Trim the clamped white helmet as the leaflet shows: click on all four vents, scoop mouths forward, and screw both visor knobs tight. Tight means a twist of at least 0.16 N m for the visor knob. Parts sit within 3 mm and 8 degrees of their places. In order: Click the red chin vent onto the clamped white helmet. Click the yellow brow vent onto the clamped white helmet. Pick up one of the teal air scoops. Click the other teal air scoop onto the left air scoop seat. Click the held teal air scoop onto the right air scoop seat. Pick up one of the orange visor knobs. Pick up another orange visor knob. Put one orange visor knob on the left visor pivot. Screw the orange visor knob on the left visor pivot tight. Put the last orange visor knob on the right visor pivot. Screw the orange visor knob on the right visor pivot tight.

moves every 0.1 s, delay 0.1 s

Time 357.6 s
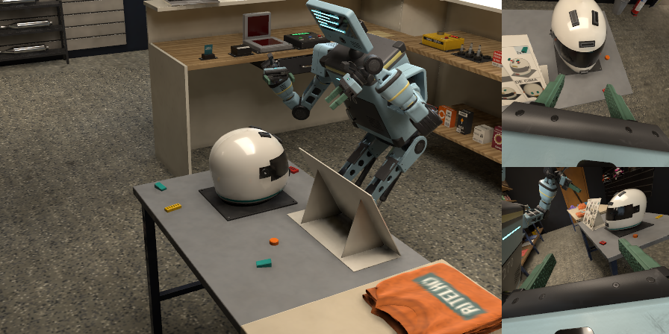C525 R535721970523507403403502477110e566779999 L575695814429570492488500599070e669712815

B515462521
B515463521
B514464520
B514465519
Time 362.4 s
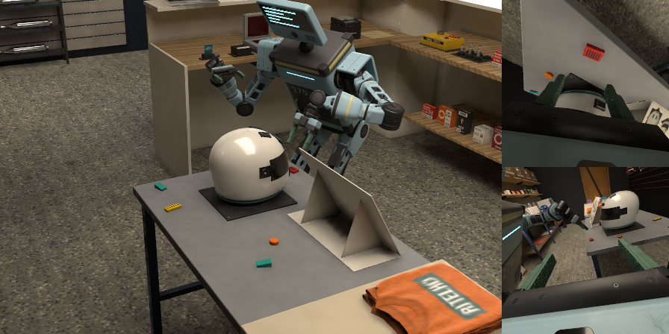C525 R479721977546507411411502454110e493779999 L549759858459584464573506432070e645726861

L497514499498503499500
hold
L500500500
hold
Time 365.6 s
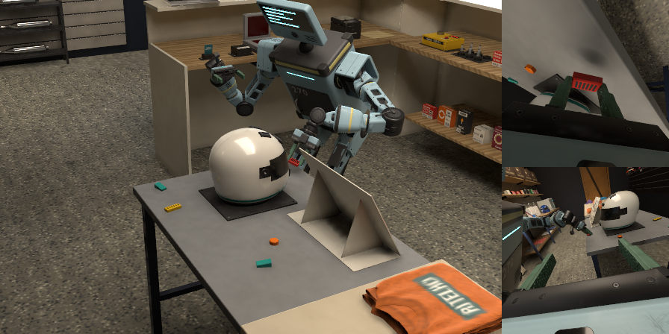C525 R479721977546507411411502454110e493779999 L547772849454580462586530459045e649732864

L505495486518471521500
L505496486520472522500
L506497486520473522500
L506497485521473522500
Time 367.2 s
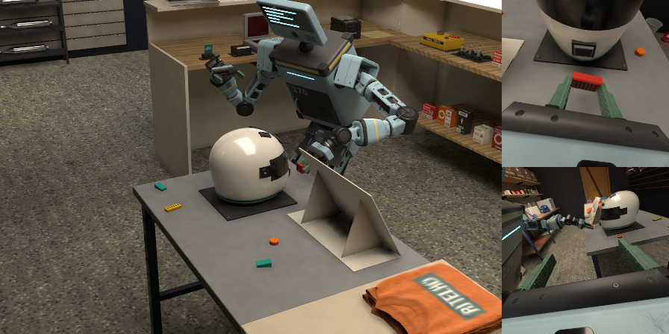C525 R479721977546507411411502454110e493779999 L551767822424551461458506590045e664735872

hold
hold
hold
L494499496
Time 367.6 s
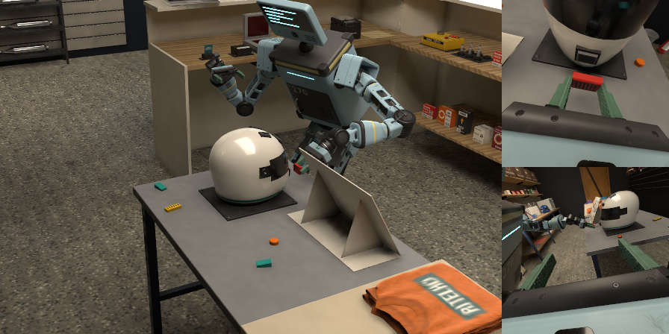C525 R479721977546507411411502454110e493779999 L548767820423551461455500589045e662737872

L488498492499499500500
L486497490
L488497491500499501500
L490498493
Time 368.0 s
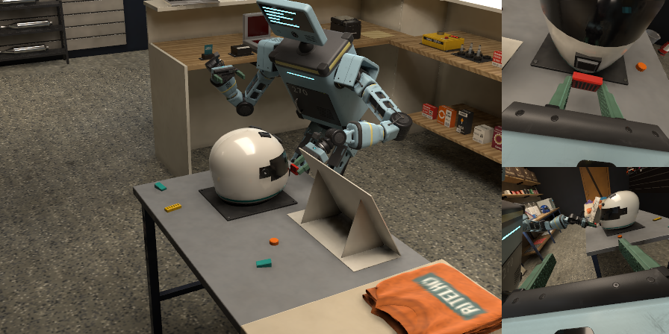C525 R479721977546507411411502454110e493779999 L544766817423550460454500589045e657740871

L493499495
L494499496
L495498497499499500500
L496499498
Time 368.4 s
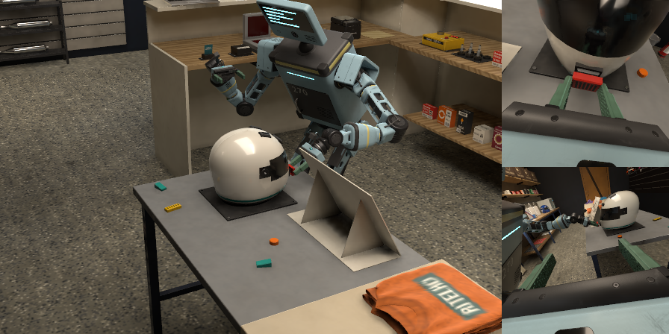C525 R479721977546507411411502454110e493779999 L541765815423550460453500588045e653742869

L496500498500500500500e496498497
L496500497
L496499498
hold
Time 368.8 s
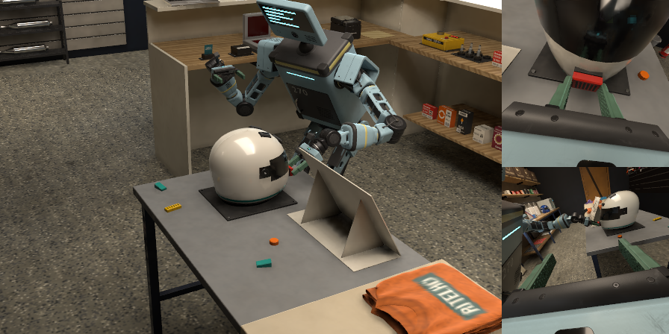C525 R479721977546507411411502454110e493779999 L539765814424550459453500588045e651742869

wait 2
L496499498
L493499497
L492499496
L490499495
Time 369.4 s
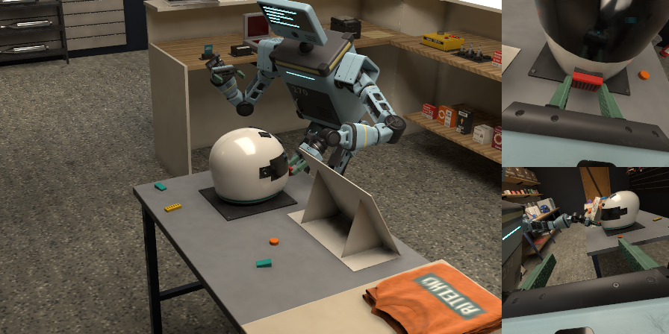C525 R479720977546507411411502454110e493779999 L539765814424550459453500588045e650743868

L490498494
hold
L490498494
hold
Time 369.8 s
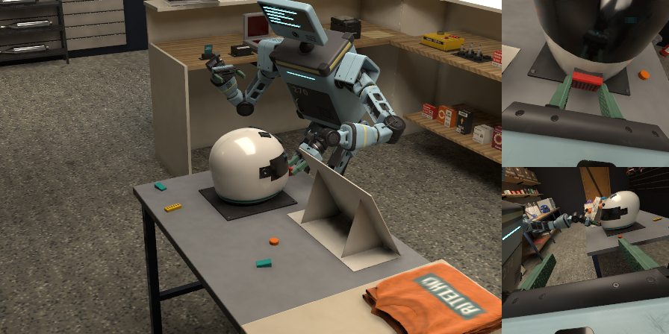C525 R479720977546507411411502454110e493779999 L539765814424551460453500588045e650743868

hold
L494499496
L498499499
L500499500
L501499501
L501499501
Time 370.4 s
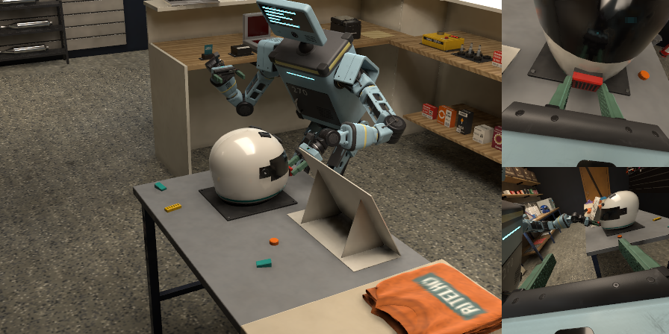C525 R479721977546507411411502454110e493779999 L539765814424551459453500588045e650742868

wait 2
L500499500499500501519
L500499500
hold
L501501500
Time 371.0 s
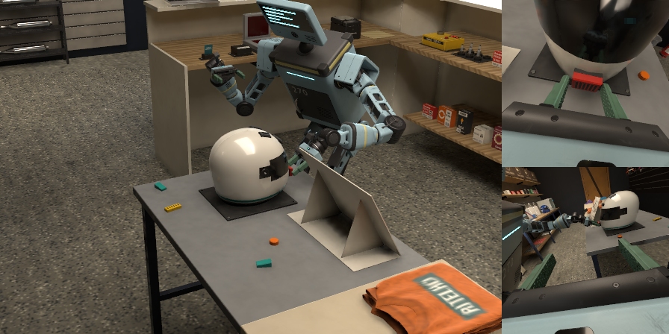C525 R479721977546507411411502454110e493779999 L539765814424550459453500588062e651743869

hold
L502499501
L507493504
L514485507501500500500
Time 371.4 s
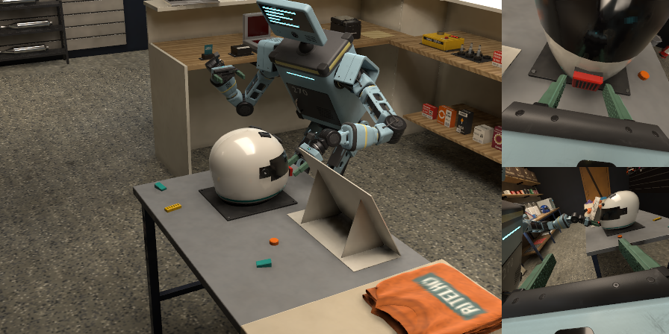C525 R479721977546507411411502454110e493779999 L539765814423549459453500588064e651743869

L518471508502499500500
L518459508503497499522
L516454506504495498500
L514452504506493497500
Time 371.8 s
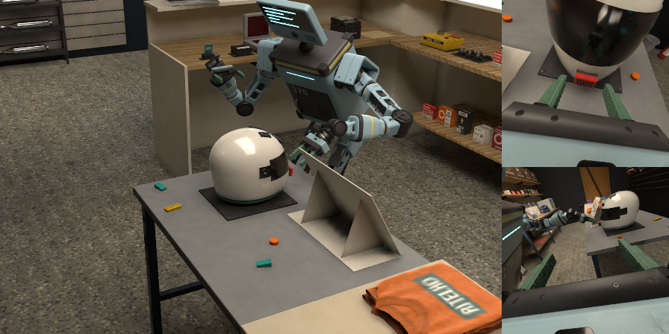C525 R479721977546507411411502454110e493779999 L547753817425551458451499587068e659735869

L513452503508491496500
L513451501509489496500e492483491
L514452500510486496500
L515455500512482495500
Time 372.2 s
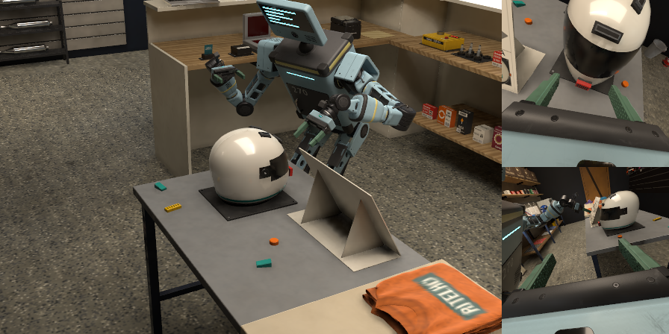C525 R479721977546507411411502454110e493779999 L553732819433559455439492579086e658727866

L516464499513479494500
L515475498512478494500
L512489498509480495500
L508499498506485496500
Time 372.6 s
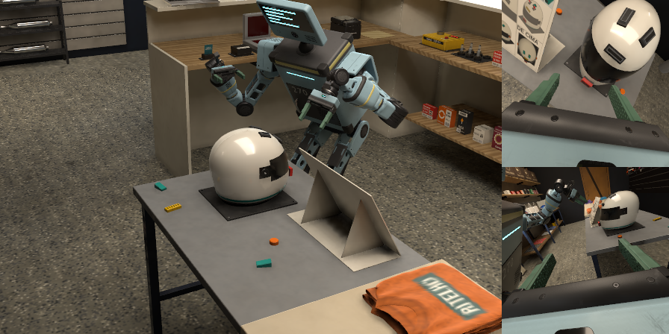C525 R479721977546507411411502454110e493779999 L560716819453572450418485555086e647722861

L505502498504492498500
L501501499501498499500
hold
hold
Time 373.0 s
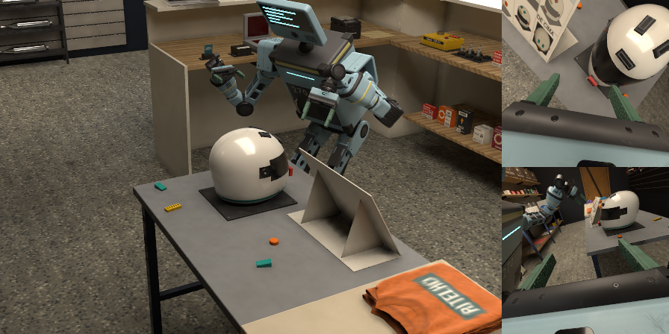C525 R479721977546507411411502454110e493779999 L563716818462577448411485542086e643721859

L500500500
R500496500e499494506 L500496500e500496500
R500489500e499485512 L500488500e499491501
R500482501e499477514 L500481501e498485501
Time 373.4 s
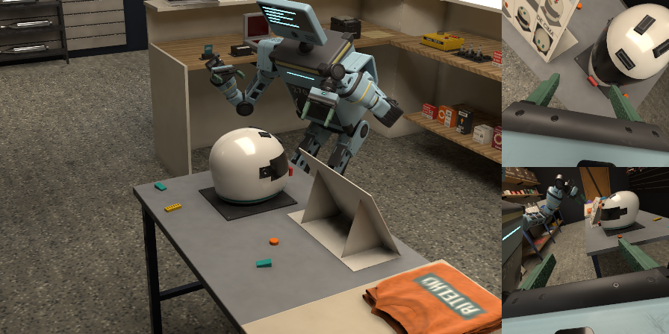C525 R479720977546507411411502454110e492778999 L562715818463577448411485543086e643720859

R500477501e497473513 L501476501e498481501
R500472500e494471512 L501472500e496478501
R500473500499500500500e495472510 L500473500500500500500e497478501
R500478500e499476507 L499477500e499479501
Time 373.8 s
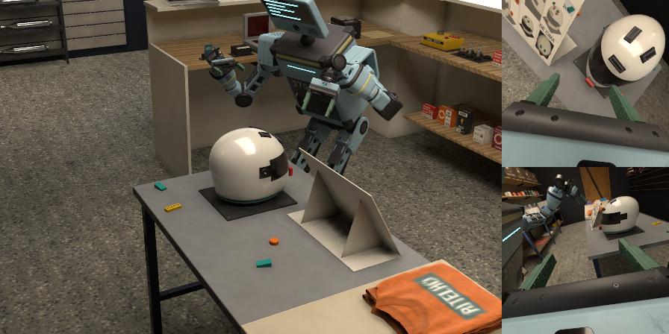C525 R479710977546507411411502454110e490767999 L563704819462577448411485543086e641712860

R500481500e501478505 L500480500e500481502
R501480500500500501500e501477505 L500480500e501480502
R501479500e501476505 L500479500499500501500e501479503
R500479500e501475506 L500479500e501478503
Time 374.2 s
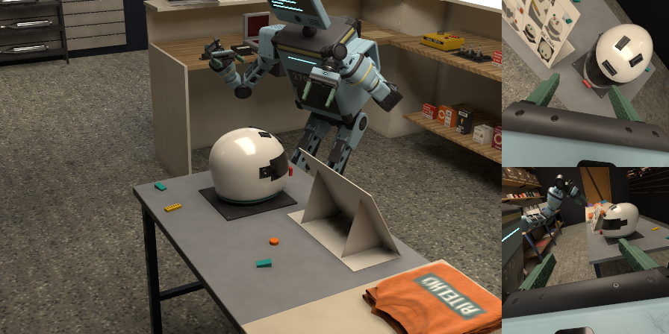C525 R479700977546507412411501454110e490756999 L563694819462577448411485543086e640702860

R499479500e501474507 L500479500500500500500e500477503
R499481500e503475508 L500482500e501478503
R500487500e507477508 L500488500e503480505
R500495500501500499500e507484508 L499497499501500499500e502488504
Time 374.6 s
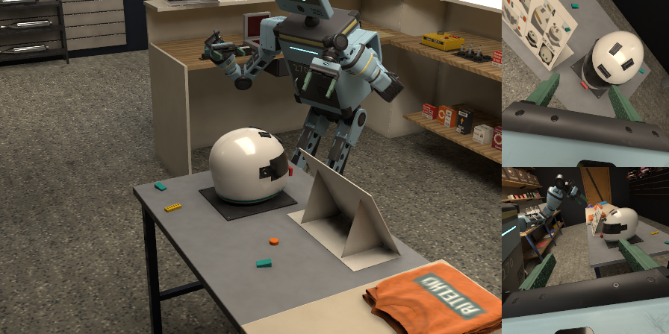C525 R479691977546507412411501454110e490744999 L563685819462576448411485543086e641693862

R500500499e503493506 L499502499
R499501499
hold
hold
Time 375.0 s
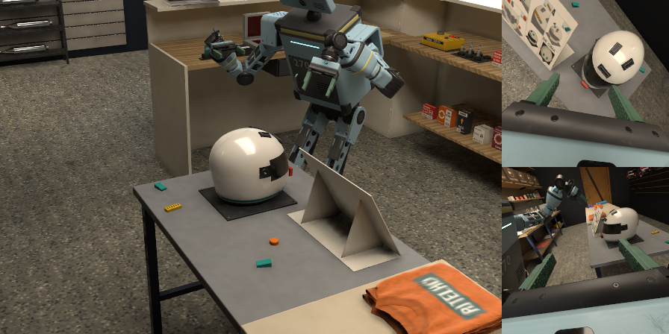C525 R479690977546507412411502454110e492740999 L562685818463577449411485543086e642690863

hold
hold
B503498501
B506495502
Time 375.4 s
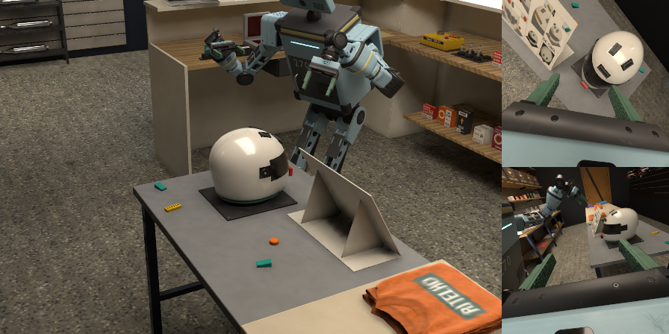C525 R479690977546507412411502454110e492740999 L562685818463577449411485543086e641690863

B509492502
B512490503
B515487504
B518485505
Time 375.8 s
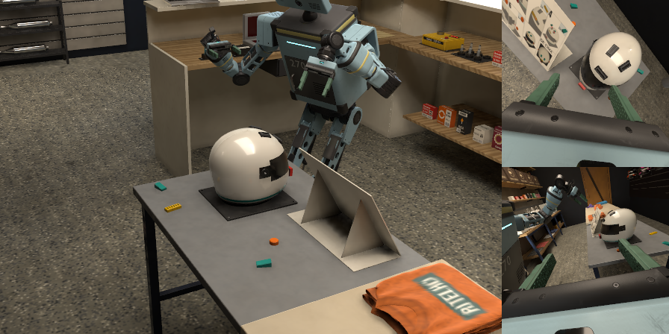C525 R473690975547507412412502453110e487740999 L558685818463577448410485542086e638690862

L499500500 B520483505
B523480506
B526478507
B529476507
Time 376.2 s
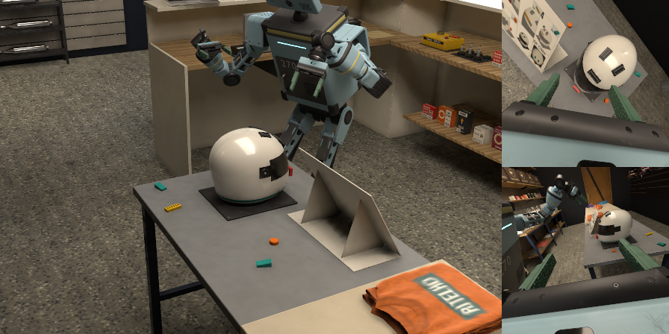C525 R461689972548508413412502452110e474740999 L549685816464577448410485540086e628690862

B531474507
B532472508
B534471509
B537469510
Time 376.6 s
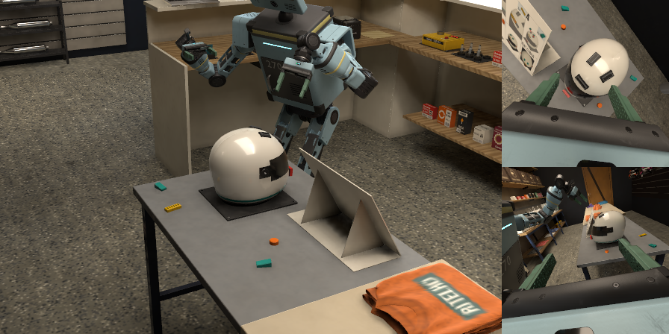C525 R444690967550508414414502450110e455740999 L535685813465577447409485538086e614690861

B539467510
B540466511
B542465511
B543464511
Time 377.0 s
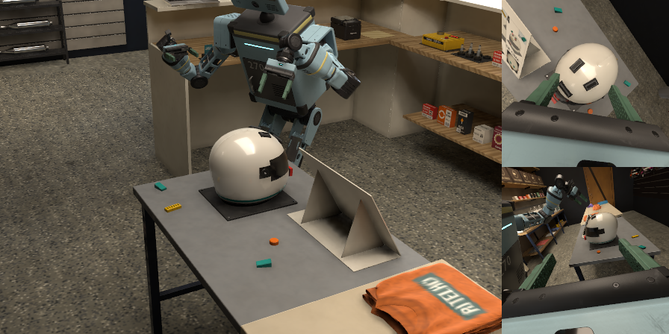C525 R422690960553507416415502447110e431740999 L519685809467577446408485535086e596690860

B544463511
B545462512
B546462512
B546462512
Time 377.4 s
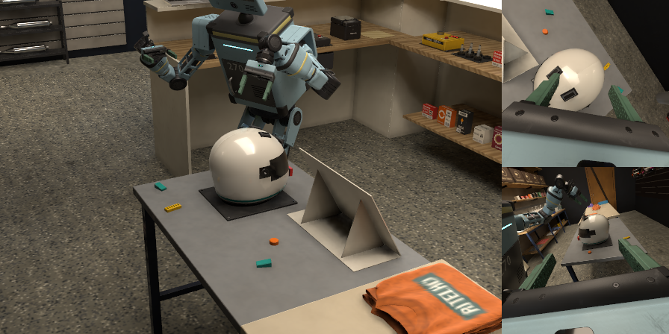C525 R398690952556507418417502444110e404740999 L500685804469577444406485532086e576690858

B546461512
B546461512
B546461512
B546461512
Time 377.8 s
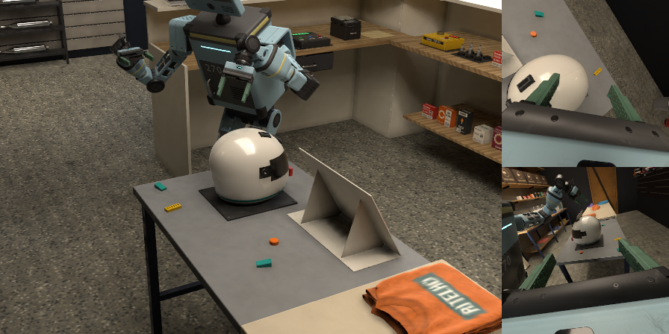C525 R373690942559507420419502441110e376740999 L480685798471577443405485528086e554690854

B545462511
B545463511
B544463512
B543464511
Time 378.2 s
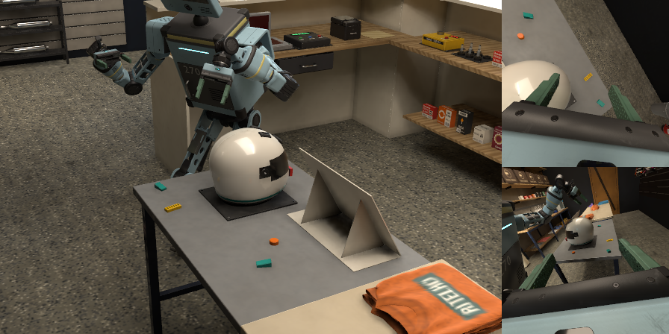C525 R349689931562507422422502438110e349740999 L461685791473577442404485525086e533690850

B542465511
B540466510
B538468510
B536469509
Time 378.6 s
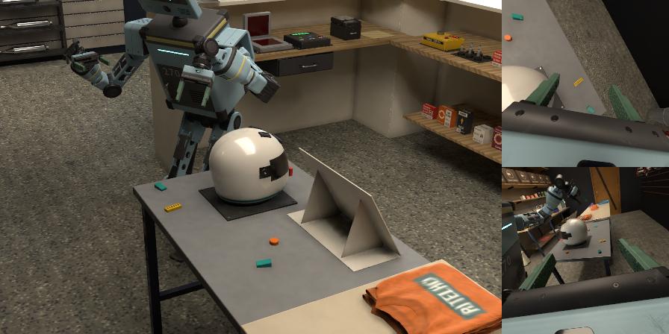C525 R328690921565507424424502435110e324740999 L444685784475577442404485522086e514690846

B534471509
B533473509
B530475508
B528477507
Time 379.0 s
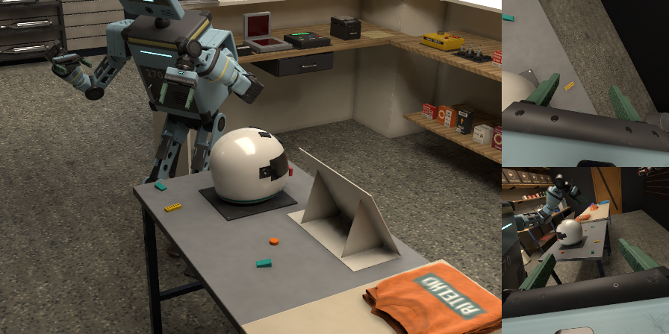C525 R311690912567507426426502433110e304740999 L431685779476577441403485519086e498690842

B525479506
B522481506
B520483505
B517485505
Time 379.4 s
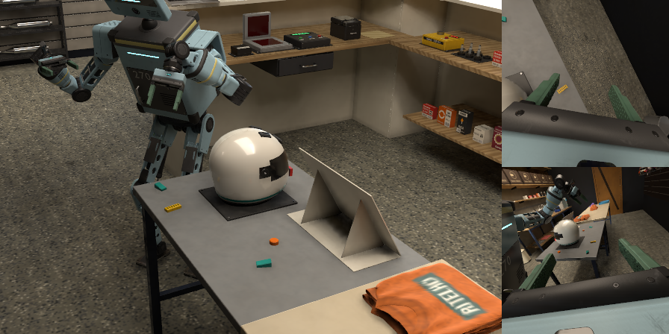C525 R298690905568507427427502432110e289740994 L421685774478577440403485517086e487690838

B514488504
B511491503
B508493502
B505495501
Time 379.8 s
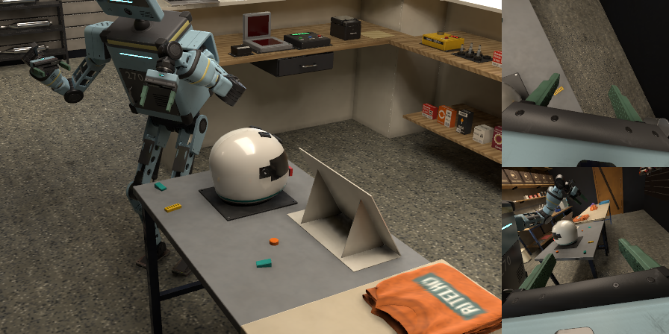C525 R292690901569507428428502431110e281740989 L416685772478577440402485516086e480690836

hold
hold
hold
hold
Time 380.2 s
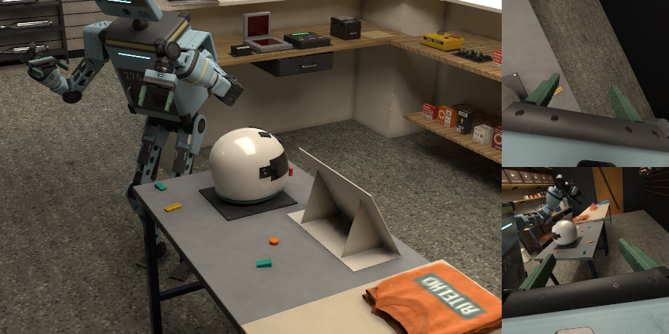C525 R291689901569507428428502431110e279740989 L415685771478577440402485516086e479690836

hold
hold
hold
hold
L503506500503494499500
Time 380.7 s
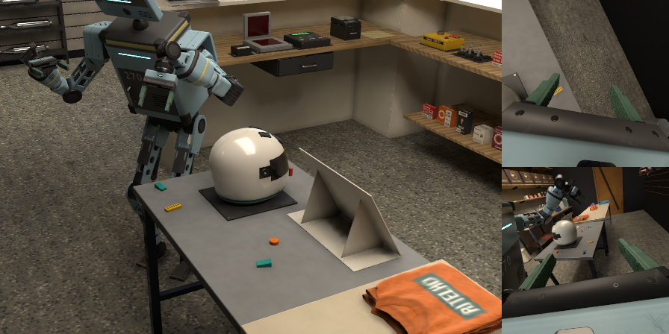C525 R291689901569507428428502431110e279740989 L415685771478577440402485516086e479690836

L507514500505486498500
L510530500507480498500
L512544500508477497500
L511552500506478497500
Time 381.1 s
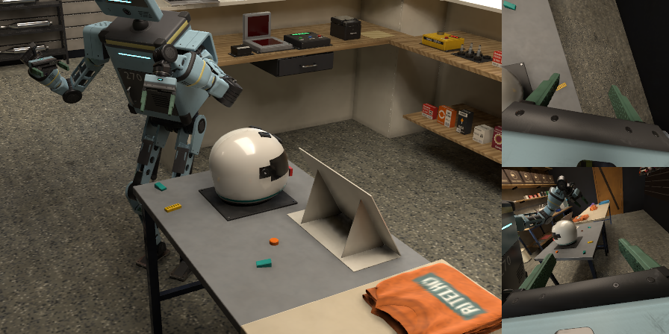C525 R291689901569507428428502431110e279740989 L418692772491582443401487497086e477691835

L509554500504480497500e500514503
L508555501503483497500e502510503
L507555500503485497500e499513504
L506555500502487497500
